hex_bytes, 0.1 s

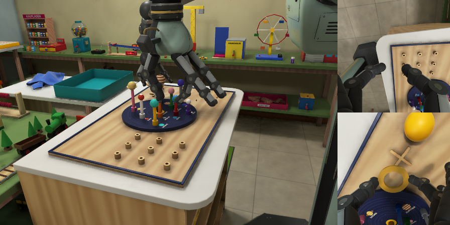R -89 352 1174, 1 100 1, 96 -2 29, 50, tips 0 -35 145, 23 90 139, 0 33 146, -23 86 142. L -4 183 515, 0 100 0, -86 0 51, 27, tips 0 23 145, 23 -103 129, 0 -22 146, -23 -103 129. Base. Camera 435, -1 40 92, 100 3 0

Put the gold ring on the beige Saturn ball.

73178D7427EF7FF876B828008008008007E980F8008008008008008008067FF802800800800C6F800800800800800800800800800800800800800800800
